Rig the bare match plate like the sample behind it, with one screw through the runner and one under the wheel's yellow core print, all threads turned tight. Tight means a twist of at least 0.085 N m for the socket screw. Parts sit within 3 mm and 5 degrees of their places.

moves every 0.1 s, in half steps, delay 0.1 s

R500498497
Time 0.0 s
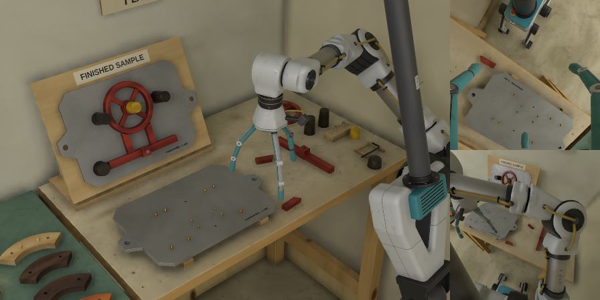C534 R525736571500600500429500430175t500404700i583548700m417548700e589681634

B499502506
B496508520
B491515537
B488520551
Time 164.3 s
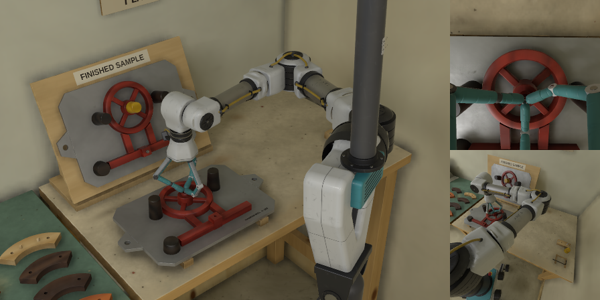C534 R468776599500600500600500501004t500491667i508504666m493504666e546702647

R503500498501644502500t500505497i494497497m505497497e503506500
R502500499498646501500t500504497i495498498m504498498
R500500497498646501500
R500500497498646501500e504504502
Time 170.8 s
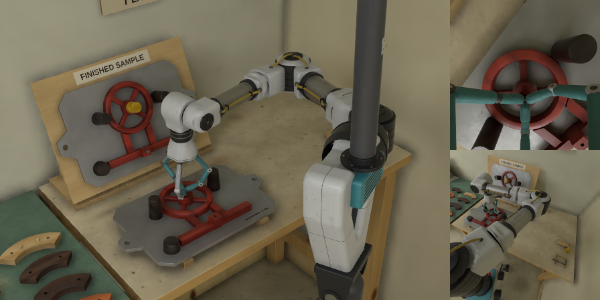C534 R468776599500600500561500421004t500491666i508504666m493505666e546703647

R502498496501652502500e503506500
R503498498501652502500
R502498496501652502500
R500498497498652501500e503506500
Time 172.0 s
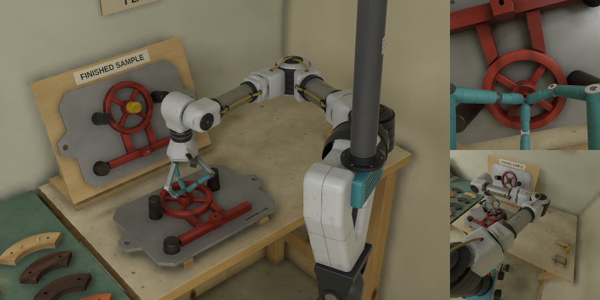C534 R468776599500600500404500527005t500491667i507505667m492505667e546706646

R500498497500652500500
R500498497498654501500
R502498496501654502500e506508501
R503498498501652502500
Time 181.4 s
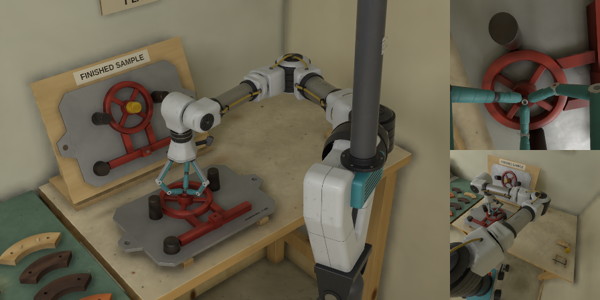C534 R468776599500600500514500401012t500487667i511506667m489506667e546703647

R500498497500348500500
R500498497502348499500t500502500i498499500m502499500
R500498497502348499500t500505500i496498500m504498500e500494500
R500498497500348500500
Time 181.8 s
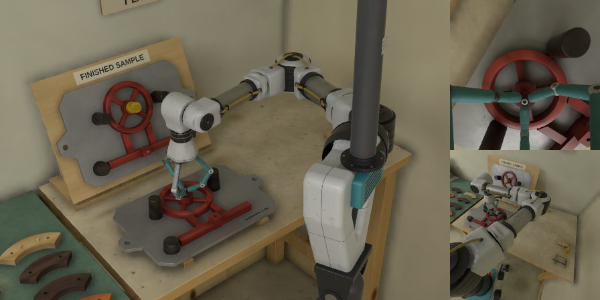C534 R468777599500600500588500453008t500489667i509505667m491505667e546702647

R500498497500348500500t500500501i496497500m504498500
R503498498500362500500t500501499i498498498m502499499
R502498496500440500500t500504497i495496496m505498497e504496502
R500498497500530500500t500507495i493495494m507497495
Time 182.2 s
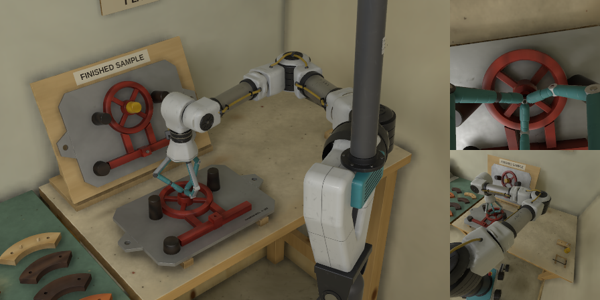C534 R468777599500600500598500522005t500490667i508505667m492504667e546702647

R500498497500600500500i494496496
R500498497501634502500t500505497
R500498497501646502500e503506500
R500498497501650502500
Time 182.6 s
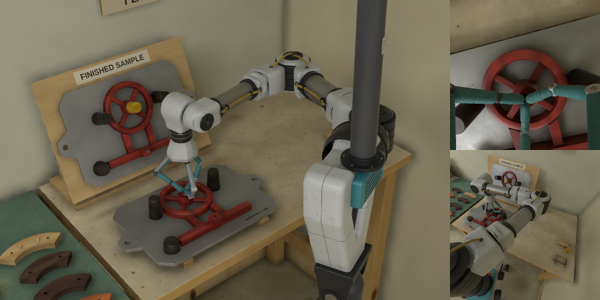C534 R468777599500600500592500462005t500491666i508504667m493504666e546702647

R500498497500652500500
R502498499498652501500e503506500
R502498499498652501500
R502498499498652501500
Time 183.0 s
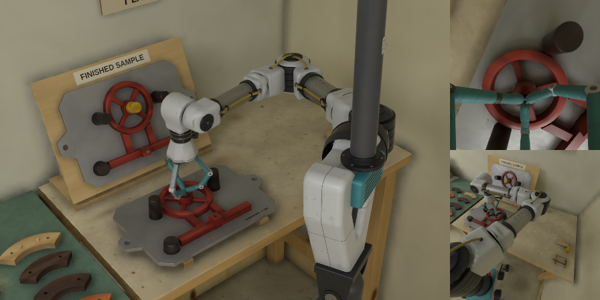C534 R468777599500600500534500406005t500491666i508504667m493504666e546703647

R503498498500652500500e504504502
R502498496500652500500
R502496496500652500500
R502496496500652500500
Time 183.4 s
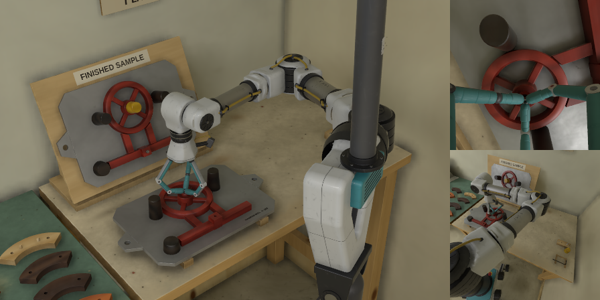C534 R468777599500600500453500412005t500491666i508505667m493505666e546704647

R502496496501652502500e503504500
R502496496501652502500
R502496496501652502500m506495497
R502496496498652501500e507506503
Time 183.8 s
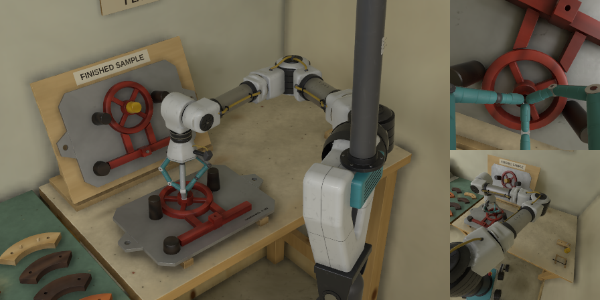C534 R468777599500600500406500466005t500491666i508505667m493505667e546705646

R502498496498652501500
R502498496498652501500
R502498496500652500500
R502496496500652500500e503506500
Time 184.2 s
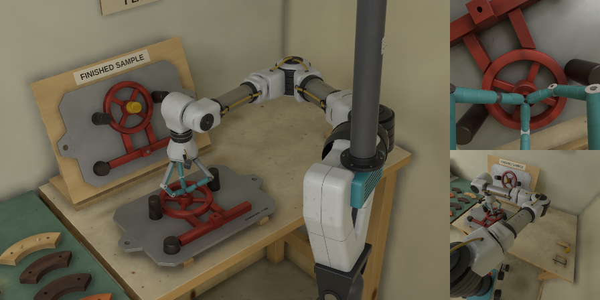C534 R468777599500600500412500547005t500491666i508505667m493505667e547706646

R502496496500652500500
R502496496501652502500
R501498494501652502500e503506500
R501498494501644502500
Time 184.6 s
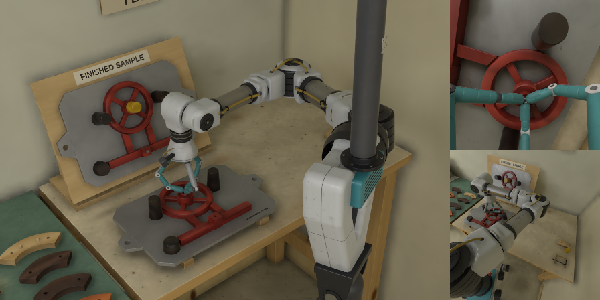C534 R468777599500600500486500599005t500491666i508505667m493504667e547707646

R499498496500606500500
R500496497500562500500
Rt500504498i493496495m505495496
hold
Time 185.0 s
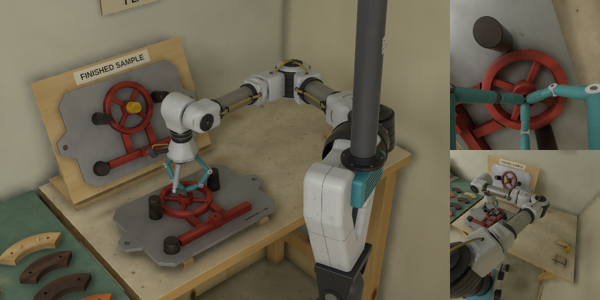C534 R468777599500600500531500595005t500491666i508505667m493504667e546708646

hold
hold
R499496496501498502500t500503498i494497496m504497497
R499496496501490502500t500501500i498499499m501499499
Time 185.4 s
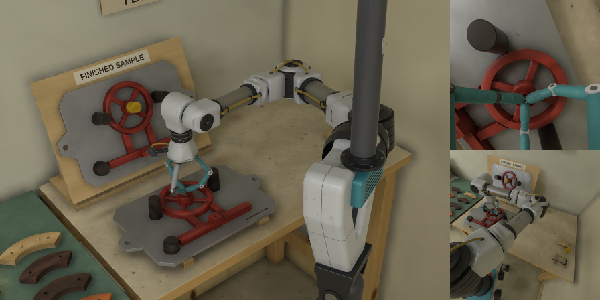C534 R468777599500600500532500595005t500491666i508505667m493504667e546708646

R499496496500452500500t500499500i501500500m499500500
R500496497500410500500t500498500i502500500m499500500
R500496497500376500500t500498500i502501500m498501500e505490504
R500498497502358499500
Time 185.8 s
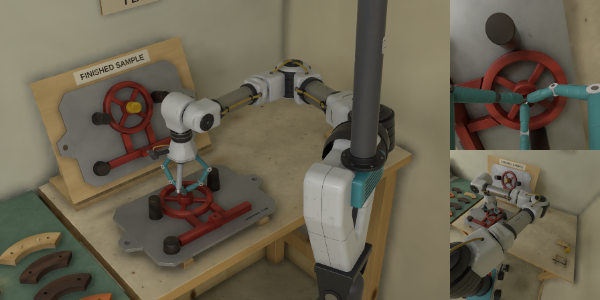C534 R468776599500600500494500600008t500489667i510505667m491505667e547708646

R500498497502352499500
R502498496502348499500
R500498497502348499500
R502498499502348499500e505488504
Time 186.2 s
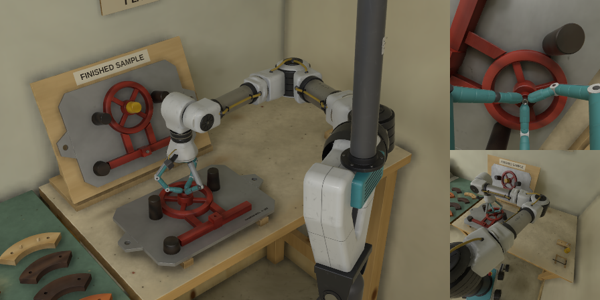C534 R468776599500600500423499564010t500489667i510506667m490505667e546706646

R500498497502348499500
R500496497500348500500i501500500m500501500
R502498496500348497500t500499500m499501500
R502498499502348499500
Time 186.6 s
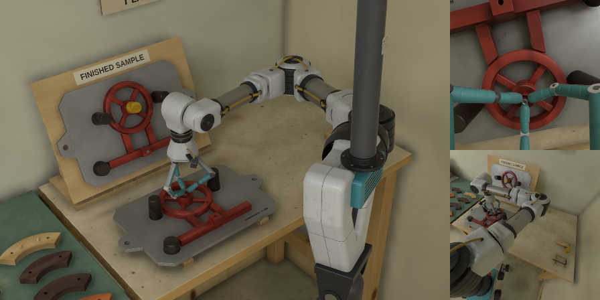C534 R468776599500600500401500486011t500489667i511506667m490506667e547705647

R500498497502348499500e500494500
R500498497502348499500
R500496497502348499500
R500498497502348499500
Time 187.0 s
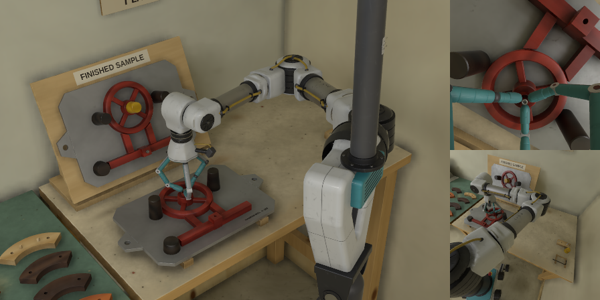C534 R468776599500600501453500412012t500488667i511506667m489506667e546704647

R500498497500348500500e504492502
R500498497500348500500
R500496497502348499500
R500498497502348499500
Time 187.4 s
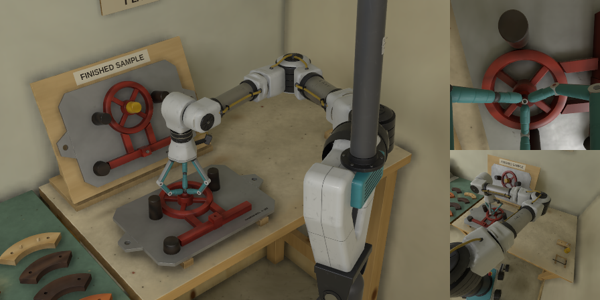C534 R468776599500600500524500403012t500488667i511506667m489506667e547703647

R500498497502348499500e500496500
R500498497502348499500t500502500i498499500m502499500
R500498497500348500500t500504500i496498500m504498500
R500498497500348500500t500504501i496498500e504492502
